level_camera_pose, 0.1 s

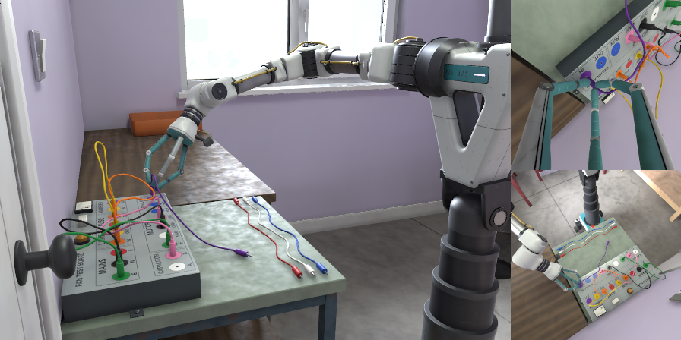R -278 377 1143, -43 72 -54, -49 -69 -52, 10, tips 0 -20 200, 7 1 196, -7 1 196. Base. Camera 474, 0 29 96, 100 1 0
R431594536457572446451431448010t500500500i500500500m500500500 B500500500

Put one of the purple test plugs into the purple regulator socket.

R431598536457572446450431448012i485497494m515497494
